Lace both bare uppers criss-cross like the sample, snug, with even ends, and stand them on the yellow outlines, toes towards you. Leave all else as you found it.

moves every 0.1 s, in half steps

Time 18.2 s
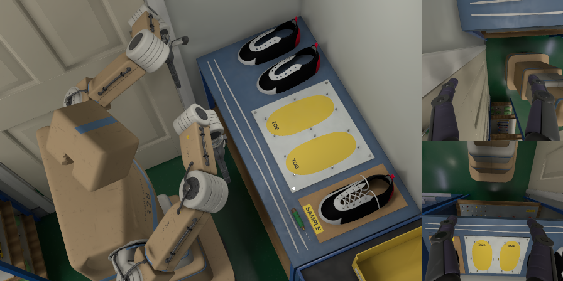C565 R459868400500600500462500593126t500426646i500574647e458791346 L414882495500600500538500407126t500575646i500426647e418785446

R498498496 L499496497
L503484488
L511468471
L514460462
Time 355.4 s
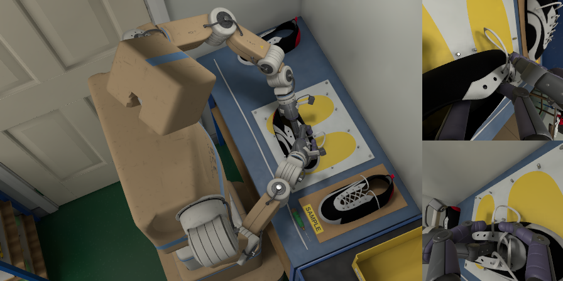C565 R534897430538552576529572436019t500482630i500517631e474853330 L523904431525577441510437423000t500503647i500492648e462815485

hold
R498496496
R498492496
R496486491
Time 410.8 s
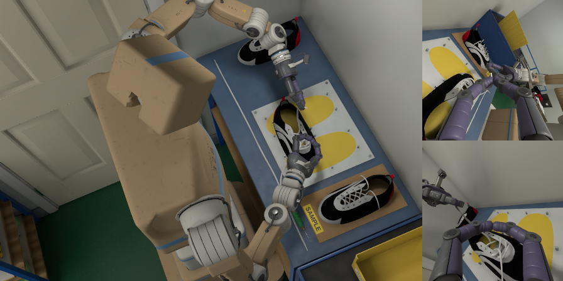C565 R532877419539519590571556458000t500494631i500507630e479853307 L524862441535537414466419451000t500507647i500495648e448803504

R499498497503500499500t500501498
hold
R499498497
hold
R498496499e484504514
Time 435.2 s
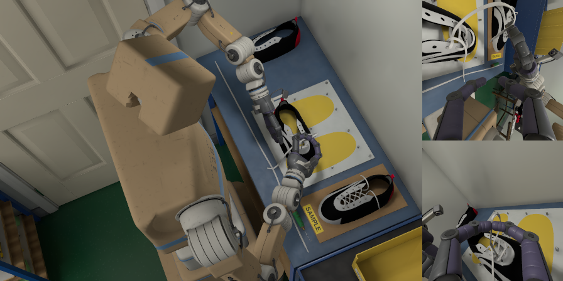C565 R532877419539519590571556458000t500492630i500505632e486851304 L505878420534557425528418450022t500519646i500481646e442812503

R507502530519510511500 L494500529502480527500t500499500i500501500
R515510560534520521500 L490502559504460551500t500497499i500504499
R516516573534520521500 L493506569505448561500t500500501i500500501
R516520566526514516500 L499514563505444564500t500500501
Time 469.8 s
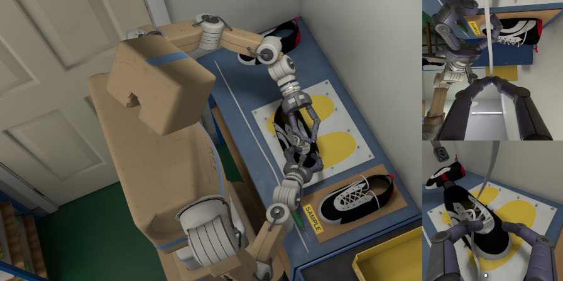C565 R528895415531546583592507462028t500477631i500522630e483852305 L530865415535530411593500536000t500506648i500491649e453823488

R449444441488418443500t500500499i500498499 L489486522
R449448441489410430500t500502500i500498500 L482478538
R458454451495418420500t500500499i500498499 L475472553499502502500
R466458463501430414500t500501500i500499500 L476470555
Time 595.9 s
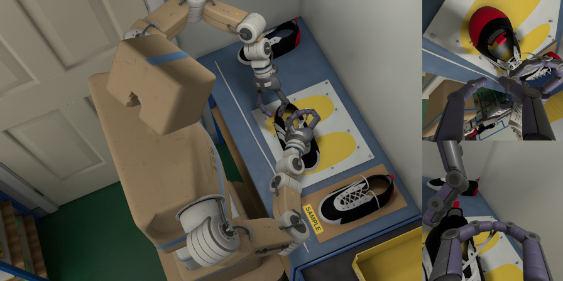C565 R529882447527521594588454485000t500493630i500506631e507839333 L504883446520582446591465480020t500519646i500482646e442810504

R486502496490488463500
R488500497492490474500
R492500498495494485500
hold
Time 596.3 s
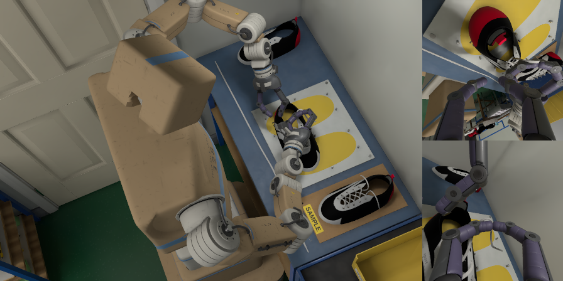C565 R527883447525522594580440493000t500493630i500506631e509837334 L504883446520582446591465480020t500519646i500482646e442810504

R499496497
hold
hold
hold
R501496498503504514500
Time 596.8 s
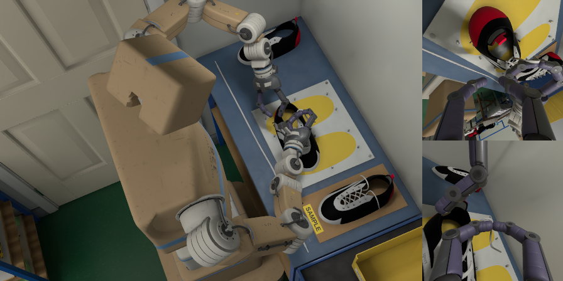C565 R527883447525522594580440493000t500493630i500506631e510837334 L504883446520582446591465480020t500519646i500482646e442810504

R504494498510508530500
R504492498515512544500
R505492499517516553500
R508492498516518554500
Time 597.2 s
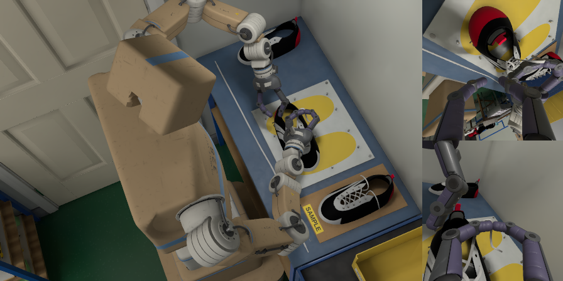C565 R529882447527521594593470479000t500493630i500506631e507839332 L504883446520582446591465480020t500519646i500482646e442810504

R508494498516518554500
R509498496515520552500
R510498495512522549500e485510502
R511500493510524548500e487508502
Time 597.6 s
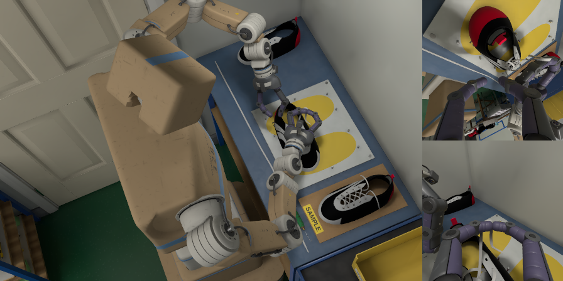C565 R531882447533522592593507464000t500493630i500506631e503842332 L504883446520582446591465480020t500519646i500482646e442810504

R514502492509524547500
R515504491510526546500
R515504491508528545500
R512506491511528544500
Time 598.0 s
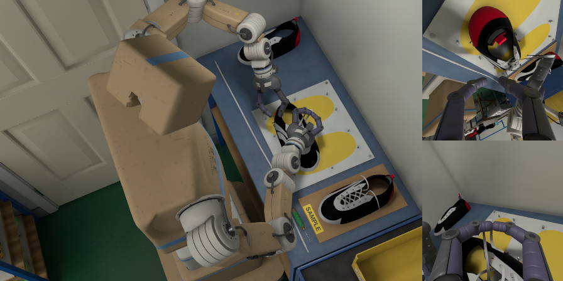C565 R535884445542529586577539450000t500493630i500506631e499844332 L504883446520582446591465480020t500519646i500482646e442810504

R511506490512530545500e451520507
R508508486515536549500e429526513
R506510483516538550500e419524518
R506512483518538546500e425516522
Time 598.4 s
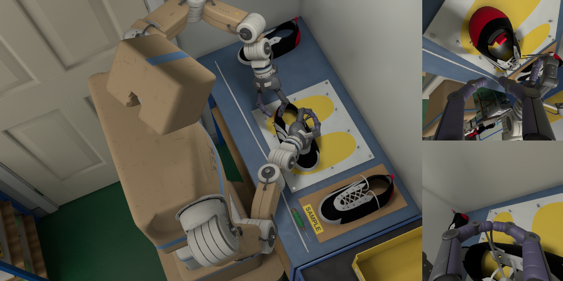C565 R537886443551535578545567441000t500493630i500506631e487849334 L504883446520582446591464480020t500519646i500482646e442810504

R506510483517534541500
R503506488511524528500
R502500492506514513500
R500498496501506505500
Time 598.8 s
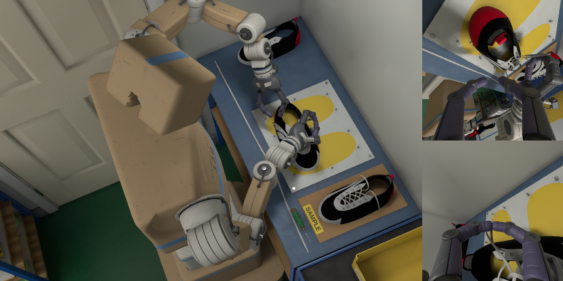C565 R538888441556539573523577441000t500493630i500506631e479850337 L504883446520582446591465480020t500519646i500482646e442810504

hold
hold
Re512498500
Re524496496
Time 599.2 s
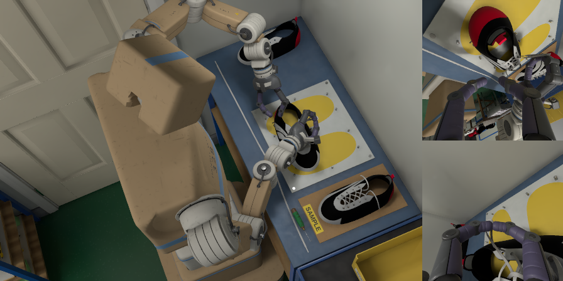C565 R537888441556539573523577441000t500493630i500506631e479850337 L504883446520582446591464480020t500519646i500482646e442810504

Re534494495
Re538490495
Re537490497
hold
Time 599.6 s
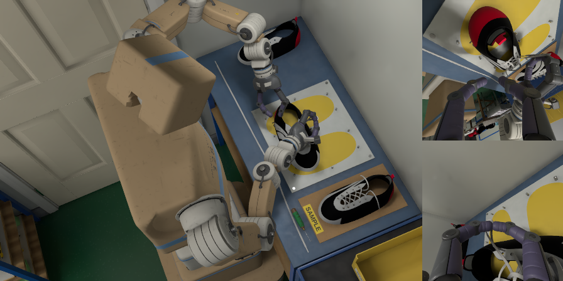C565 R538888441556539573523577441000t500493630i500506631e486849335 L504883446520582446591465480020t500519646i500482646e442810504

hold
hold
R493500503505504503500
R490504505509506505500
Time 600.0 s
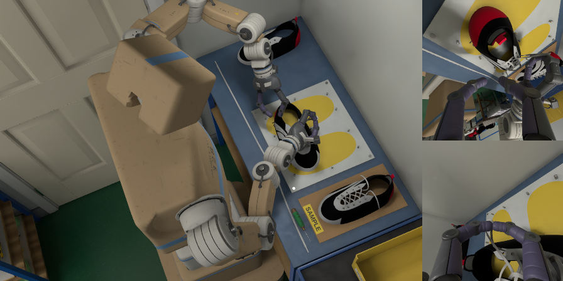C565 R537889441557538573521579442000t500493630i500506631e486848336 L504883446520582446591465480020t500519646i500482646e442810504

R489506507507508507500
R499496497500500500500
hold
hold
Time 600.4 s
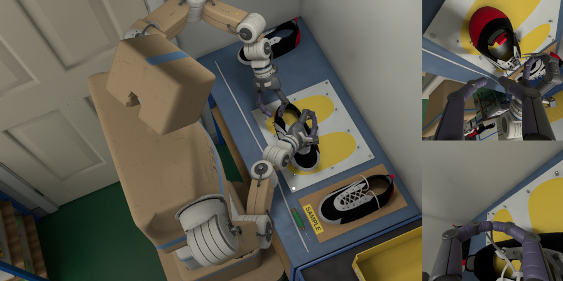C565 R537889442557538573520579443000t500493630i500506631e485849337 L504883446520582446591465480020t500519646i500482646e442810504

hold
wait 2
L499496497
Re505510499 Le502506501
R499496497e506522494 Le502512504
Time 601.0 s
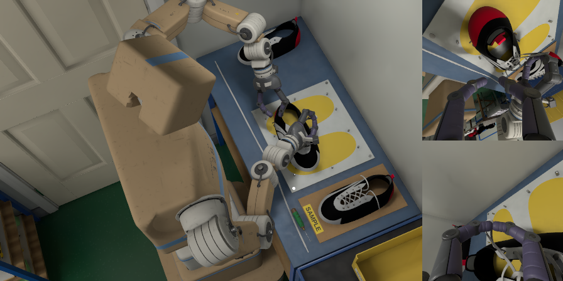C565 R537889442557538573520579443000t500493630i500506631e485849336 L504883446520582446591464480020t500519646i500482646e442810504

Re507532493 L497496498e500516507
Re506534494 Le502516508
Re508536495 Le503520507
Re507532497 L499498497e504518505
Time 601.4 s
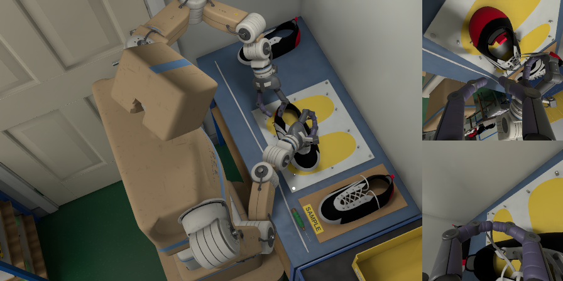C565 R537889442557538573520579443000t500493630i500506631e486856335 L504883446520582446591464480020t500519646i500482646e442814506

R499498497e505526499 Le503516502
Re504516500
hold
hold
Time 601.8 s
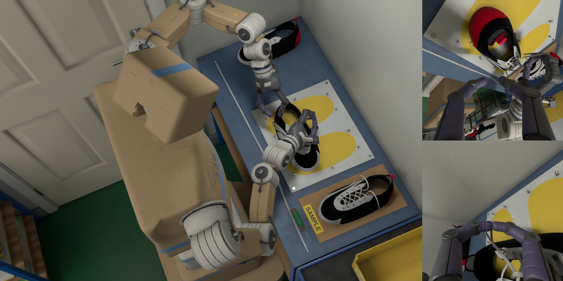C565 R537889442557538573520579443000t500493630i500506631e487860334 L504883446520582446591464480020t500519646i500482646e442816507

hold
hold
R496500500502502501500
R495500501502504504500e484500511
R495502501504506505500e477502514
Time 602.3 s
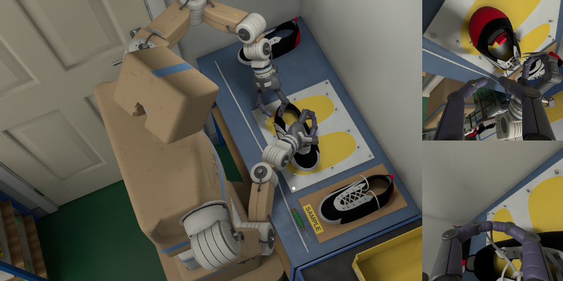C565 R536889442558538572518580443000t500493630i500506631e486860335 L504883446520582446591465480020t500519646i500482646e442816507

R496502500502506504500
R497502498502504501500
hold
hold
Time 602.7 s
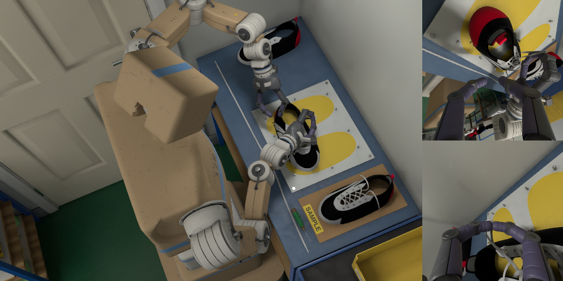C565 R536890442559538571516581444000t500493630i500506631e483861336 L504883446520582446591465480020t500519646i500482646e442816507

hold
hold
R498498496e491500504
R496502495499500502500e485502505
R495506492e486502503
